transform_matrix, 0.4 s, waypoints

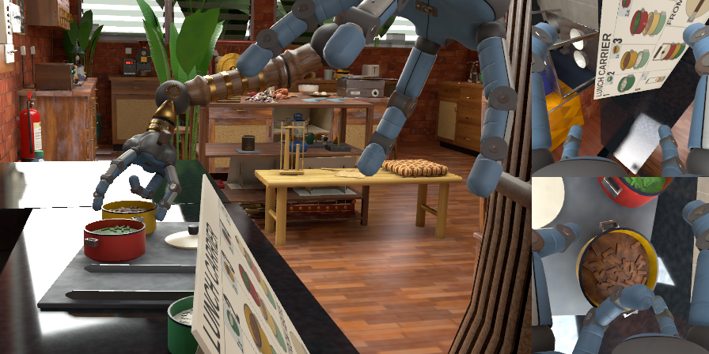R 753 -154 59, 27 51 -82, 88 -47 0, 145, tips 0 -77 179, 109 0 179, 0 87 179, 26 0 113. L 414 702 355, 54 29 -79, -27 -83 -49, 195, tips 0 110 179, 110 0 179, 0 -110 179, -110 0 179. Camera 509 1239 404, -3 -98 -19, -100 3 2
right matrix: 0.386 0.882 0.271 0.753 0.720 -0.471 0.509 -0.154 0.577 -0.001 -0.817 0.059; gripper: 0.145; thumb: 0.000 -0.077 0.179; index: 0.109 0.000 0.179; middle: 0.000 0.087 0.179; ring: 0.026 0.000 0.113
left matrix: 0.800 -0.268 0.537 0.414 -0.473 -0.832 0.289 0.702 0.369 -0.485 -0.792 0.355; gripper: 0.195; thumb: 0.000 0.110 0.179; index: 0.110 0.000 0.179; middle: 0.000 -0.110 0.179; ring: -0.110 0.000 0.179

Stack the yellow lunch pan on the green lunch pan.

right matrix: 0.387 0.881 0.271 0.754 0.721 -0.472 0.507 -0.155 0.575 -0.001 -0.818 0.059; gripper: 0.139; thumb: 0.000 -0.066 0.179; middle: 0.000 0.078 0.179
left matrix: 0.800 -0.268 0.537 0.413 -0.473 -0.832 0.290 0.703 0.369 -0.486 -0.792 0.355
